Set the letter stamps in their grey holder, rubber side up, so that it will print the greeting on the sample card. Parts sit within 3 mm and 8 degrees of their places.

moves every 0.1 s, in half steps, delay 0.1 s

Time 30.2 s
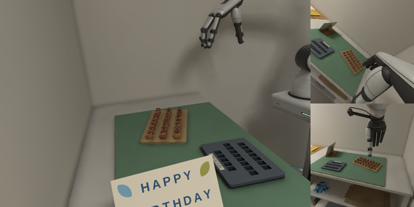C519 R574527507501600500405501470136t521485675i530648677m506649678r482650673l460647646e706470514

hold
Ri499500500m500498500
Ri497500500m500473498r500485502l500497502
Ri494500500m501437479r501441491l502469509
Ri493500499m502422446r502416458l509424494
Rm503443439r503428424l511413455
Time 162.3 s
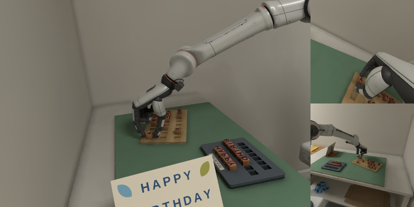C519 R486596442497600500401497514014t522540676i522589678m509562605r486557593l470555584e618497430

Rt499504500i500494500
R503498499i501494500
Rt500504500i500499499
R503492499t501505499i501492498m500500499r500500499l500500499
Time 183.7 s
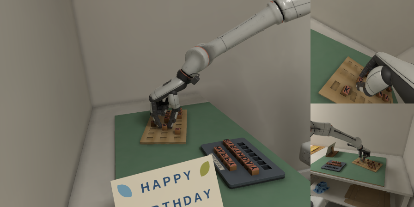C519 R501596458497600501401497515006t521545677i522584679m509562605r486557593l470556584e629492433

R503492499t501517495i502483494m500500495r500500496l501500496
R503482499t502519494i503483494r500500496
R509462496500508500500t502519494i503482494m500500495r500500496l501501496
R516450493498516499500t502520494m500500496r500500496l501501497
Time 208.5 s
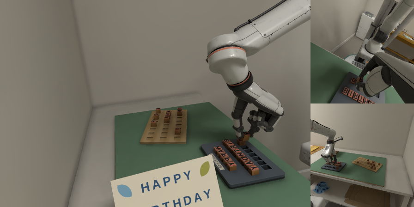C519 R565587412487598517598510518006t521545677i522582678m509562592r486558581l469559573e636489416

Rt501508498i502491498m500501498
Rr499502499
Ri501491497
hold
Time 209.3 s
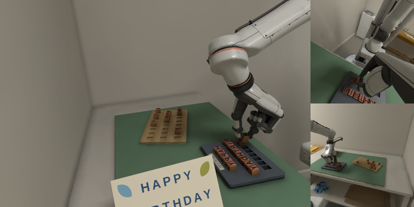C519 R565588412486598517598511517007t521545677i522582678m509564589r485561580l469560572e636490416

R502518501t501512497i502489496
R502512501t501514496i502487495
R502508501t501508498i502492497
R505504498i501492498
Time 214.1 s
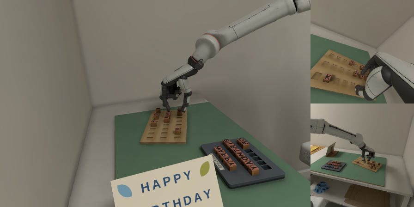C519 R514587477498600502406498535025t521534676i521600678m509561605r486557594l470555585e638489434

R480508523498472503500
R488508518498482503500
R494506510499490502500
R498502503
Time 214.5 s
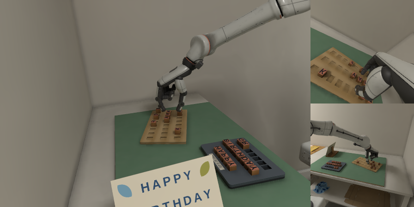C519 R509589482497600501401497516025t521534676i521600678m509561605r486557594l470555585e633492439

hold
hold
hold
hold
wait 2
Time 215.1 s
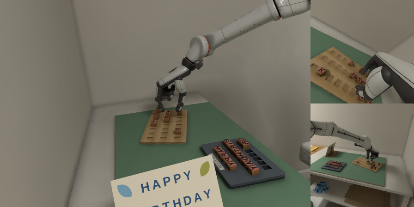C519 R509589483497600500401497514025t521534676i521600678m509561605r486557594l470555585e632492440

R504498497
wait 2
R501500498
hold
R500500500t500501500
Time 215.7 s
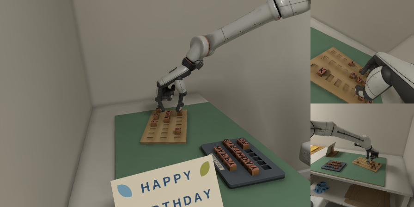C519 R509589482497600500401497514025t521534676i521600678m509561605r486557594l470555585e632492439

R494506503500502500500t500504500i500496500
R486516508
R484522507502502501500t500504500
R490524506t500503500i500496500
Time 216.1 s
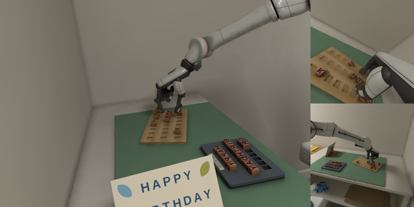C519 R507591483497600500401497515021t521537676i521597678m509561605r486557594l470555585e630493440

R496518503t500503500
R500512500499500502500t500503500i500496500
Rt500503500i500496500
R503502499t500503500i500496500
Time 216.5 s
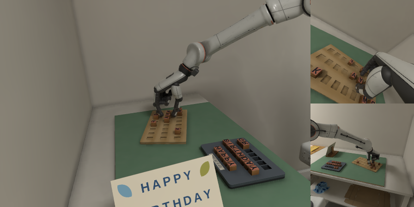C519 R505596484497600501401497516016t521540676i522594678m509561605r486557594l470555585e627494442

Rt500503500i500496500
Rt500503500i500496500
Rt500503500i500496500
Rt500503500i500496500
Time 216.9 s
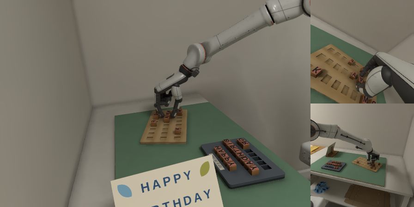C519 R505596484496600500401496516010t522544676i522589678m509562605r486557594l470555585e627494442

R500492500t500503500i500496500
R501482498t500503500i501495500
R506464494500506500500t500501499i500497499
R512452486498512499500t500508498i501491497m500500497r500500497l500501497
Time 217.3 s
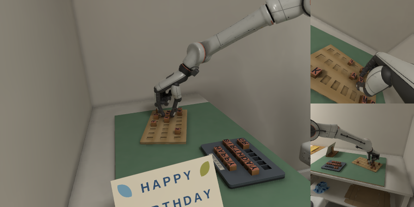C519 R505595484496600500401496516006t522546677i522586678m509562605r486557594l470555585e628494441

R520458477498522499500t501516495i502485495m500499495r500500496l501500496
R526474469498532499500t502519494i503484494r500500496l501501496
R530482462497536498500i503484495m500500495r500500496l501501496
R529484461497536498500t502518495m500500495r500500496l501501496
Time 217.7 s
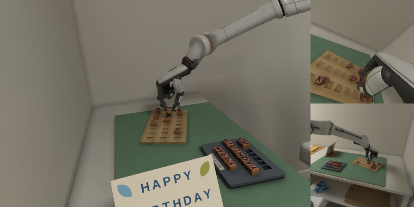C519 R508588481496600500404497528004t521547676i522584678m509561602r486557590l470556582e634491436

R529490461498538499500r500500496
R531496460499540497500i502483494m500500496r500501496l500501497
R531500460497540496500m500500496r499501496l500501497
R532500458497540498500
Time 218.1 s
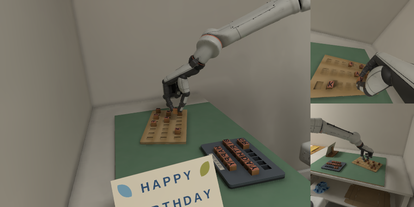C519 R514585473496600498416498555003t522548676i523584678m509561596r486557586l470557577e641488430

R539500451497548498500m500500496r499501497l500501497
R548500442494558499500
R555500434494568499500m500501497r500502498l500501498
R560502426494576499500
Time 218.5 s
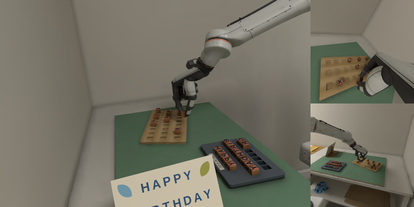C519 R523585461494600496445500583004t522548676i522584678m510562591r486558581l469558573e646486426

R564502419494582499500m499502498r500502499
R567504416495584502500
R566504418495582502500r499502499
R564502417493582501500
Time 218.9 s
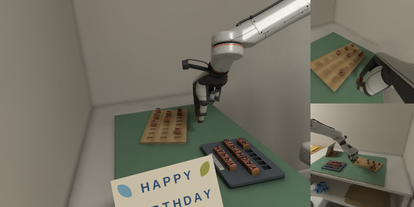C519 R536585444487599497502503600005t522548676i522584678m509564589r486560580l469559572e646486422

R564502417493582501500
R566504413495584502500
R566504413496586503500
R564504417497584501500
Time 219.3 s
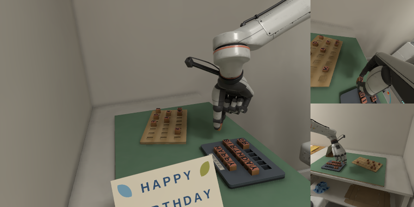C519 R548585429482598503554507584005t522548676i522584678m509564589r485561580l469559572e641488418

R564506419497582501500
R554510427497570501500
R543512444497554501500
R525512468497532501500
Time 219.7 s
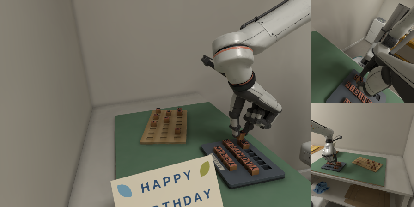C519 R562586410484597516594510533005t522548676i522584678m509564589r485561580l469559572e636489415

R511508488497514498500
hold
R503500499
hold
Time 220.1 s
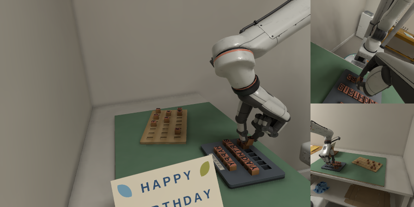C519 R566588406486597518598510518005t522548676i522584678m509564589r485561580l469559572e635490414

R502500501
hold
hold
hold
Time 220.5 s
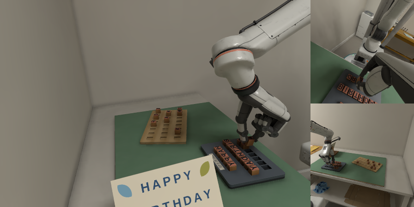C519 R566588406487598517598510519005t522548676i522584678m509564589r485561580l469559572e636490414

hold
hold
R501498503
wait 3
R501512503501504503500
R500522504501506503500
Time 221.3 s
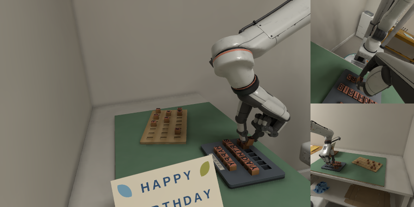C519 R566588406487598517598510519005t522548676i522584678m509564589r485561580l469559572e635490414

R500522504
R501516503499500502500
R502512501
R502506501
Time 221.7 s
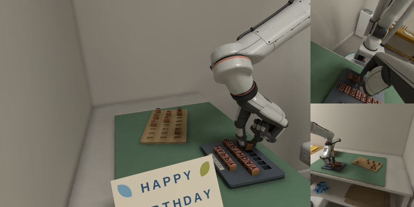C519 R565592407486597518598511516005t522548676i522584678m509564589r485561580l469559572e634490414

R505502498
R508502498498500499500
R503502502490500490500
R494504510478500478500
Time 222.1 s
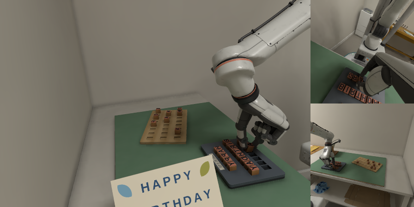C519 R566594406486597518598511516005t522548676i522584678m509564589r485561580l469559572e634490414

R490506515471500475500
R490506517471500477500
R494504510
R497502505
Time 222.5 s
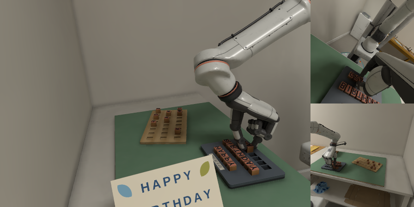C519 R565595407502600499599499515005t521548676i522584678m509564589r485561580l469559572e626493416

hold
hold
Rt501509498i501492498
R502500501t501500500i500499500
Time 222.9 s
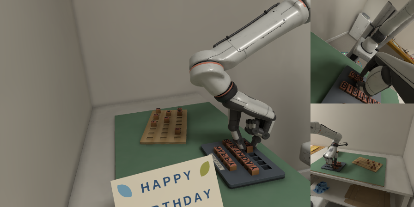C519 R565595407503600497599497515005t521548676i522584678m509564589r485561580l469559572e625494416

Rt500499500i500501500
R502498501t500498500i500501500
R502496501t500498500i500502500
R502494501t500498500i499502500
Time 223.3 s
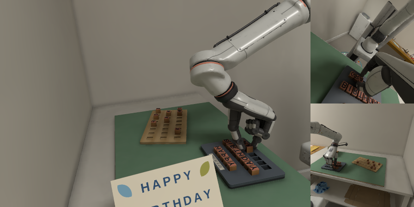C519 R565595407503600498599498515008t521546676i522586678m509564589r485561580l469559572e625494416

R503482502t500492500i499509500m500499506r500497504l501498504
R505472503501498498500t500490500i499511500r501496505l500498504
R502474508501492498500m500498511r500497509l501498508
R492480518500482500500i500505500m500500506r500500506l501499506
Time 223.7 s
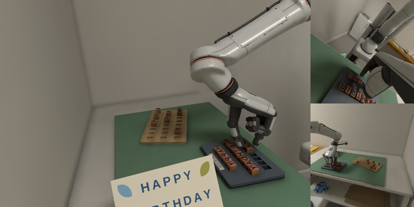C519 R565592408503600498599497516018t521539676i521594678m509563593r486558583l469557575e627493417

R474480543502460501500m500501506r500500504
R458476564502438501500m500500503r500500503l500500502
R448484577503424499500m500500503r500500503l500500503
R444492584504418500500m500500503r500500503
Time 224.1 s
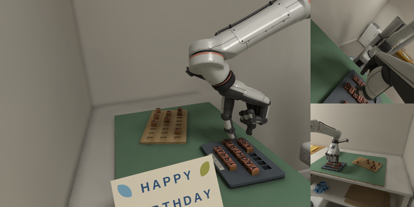C519 R560587416503600498590498543025t521535676i522599678m509563601r486557590l469556581e627493417

R442498587503414502500m500500503r500500503
R442498587503416502500m500500503l501499501
R442496587504416505500
R442496587504414505500
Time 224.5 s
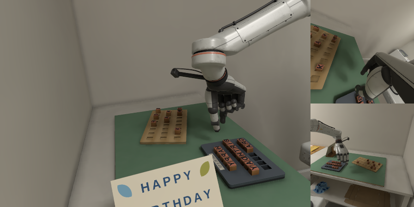C519 R548586434504600500548498588025t521535676i522599678m509562604r486557593l469556584e631491418

R444496584504416505500
R443498585503416506500
R446496584502416505500
R447496583501418507500
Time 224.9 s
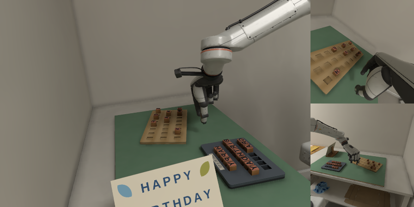C519 R537586451503600502495498600025t521535676i522599678m509562605r486557594l470555584e640488423

R455496573501428507500
R460496564501438507500
R463496557502446508500
R469496551502454508500
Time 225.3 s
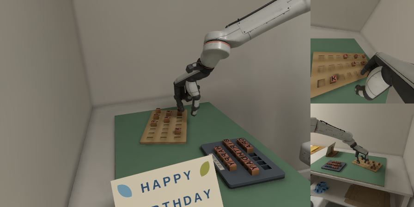C519 R525586469501600502437499578025t521535676i522599678m509562605r486557594l470555584e644487427

R476496544501462507500
R477496537500466504500
R479498534500468504500
R479498534500468504500
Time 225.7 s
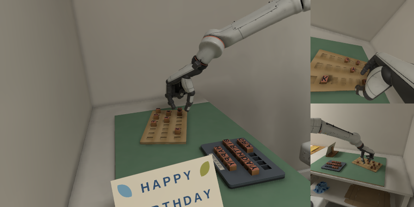C519 R518586478499600502416498554025t521535676i522599678m509562605r486557594l470555584e642488431

R480502537500468504500
R479506538501468503500
R477510537499468502500
R479508534498470503500
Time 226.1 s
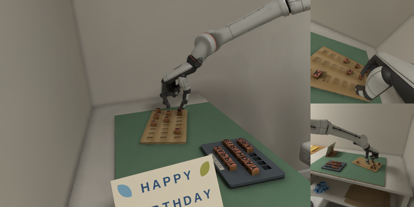C519 R514587486498600502405497532025t521535676i522599678m509562605r486557594l470555584e636490437

R485510524498478503500
R492510514498488503500
R497506505499494502500
hold
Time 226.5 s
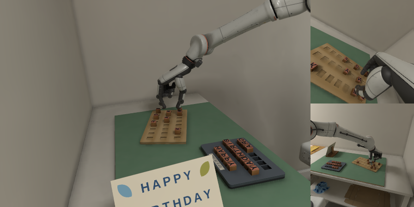C519 R510589491497600501401497515025t521535676i522599678m509562605r486557594l470555584e631493443

hold
hold
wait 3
R502496497
hold
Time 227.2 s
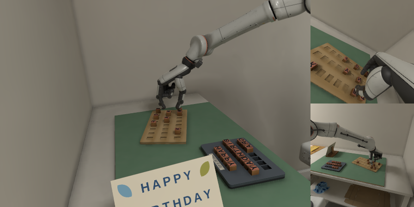C519 R510590492497600500401497514025t521535676i522599678m509562605r486557594l470555584e630493443

R504498497
hold
hold
R494506503t501502500i500496500
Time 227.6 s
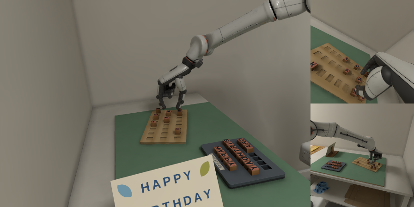C519 R510590491497600501401497514025t521535676i522599678m509562605r486557594l470555584e631493443

R484516507t501504500i500494500
R484526507
R494526503t500504500i500494499
R497516501t500503500i500494499
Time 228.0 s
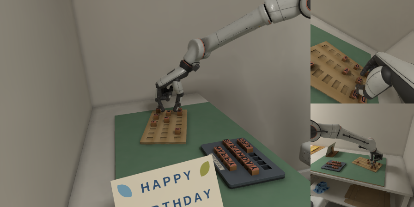C519 R507594493497600500401497514018t522538676i522594678m509562605r486557594l470555584e627495445

R500510500t500503500i500495500
Rt500503500
R503500499t500504500i500496500
Ri500495500
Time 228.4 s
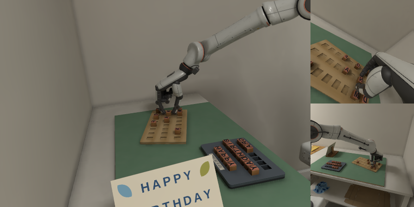C519 R507596493497600500401497514012t522542676i522589678m509562605r486557594l470555584e626496445

Rt499504500i500495500
Rt499504500i500495500
Rt500504500i500499500
R501492498t501503499i501495498
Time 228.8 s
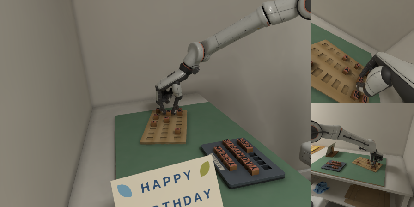C519 R507596493497600501401497514007t521545677i522585679m509562605r486557594l470555584e626496445

R504482497t501510497i502488496m500500496r500500496l500501497
R506464494t501516495i503481494l501500496
R510450485t502518494i503482494m500500495r500500496l501501496
R524454461503496499500t502518495i503482494m500500495r500500496l501501496
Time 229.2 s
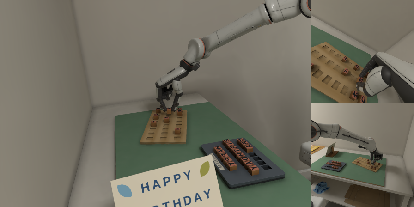C519 R507591492496600501401496514005t521546676i522583678m509562602r486557590l470556581e628495444

R539466437505494496500r500500496
R551484421505492496500t502518495m500500496r500501496l501501497
R555494414503492495500m500500496r500501496l500501497
R558500413504492493500
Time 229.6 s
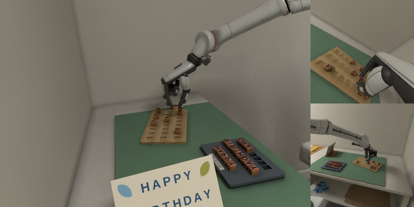C519 R514585481497600503401497510005t521546676i523583678m509563597r486557586l470557578e638490437

R557500410504490493500m500500496r500501496l500501497
R558498409504490493500m500500496r499501496l500501497
R557500410504490493500
R557500410503490495500m500501497r499502498l500501498
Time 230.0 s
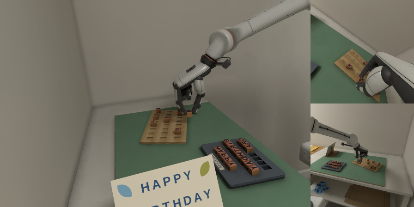C519 R528585460501600508400501503005t521546676i523583678m509563592r486559581l469559574e651486428

R556500412503492495500
R556500412504492493500
R557500410504490493500
R557500410503490495500
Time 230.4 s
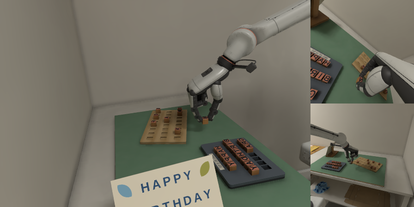C519 R540585441503599512400503497006t521546676i523583678m510564590r485560580l469560572e665484424

R557500410503492495500
R557500410504492493500
R557500410504490493500
R557500410503490495500
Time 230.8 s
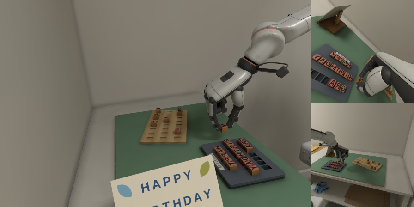C519 R552585422505599516401506491006t521546676i523583678m510564590r485560580l469560572e677485424

R555502414503492495500
R550508422503492495500
R541512434503492495500
R526512457
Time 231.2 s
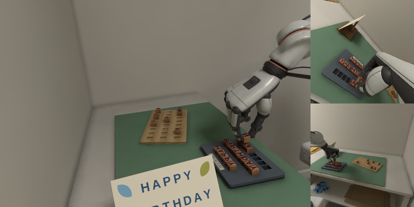C519 R563586405505598521402509485006t521546676i523583678m510564590r485560580l469560572e685487429

R514510478
R504506493
hold
R500500500
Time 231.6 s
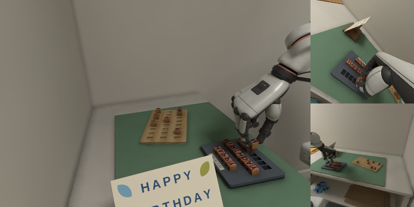C519 R566588400506597521402510484006t521546676i523583678m510564590r485560580l469560572e685487431

R502500501498500499500
hold
hold
hold
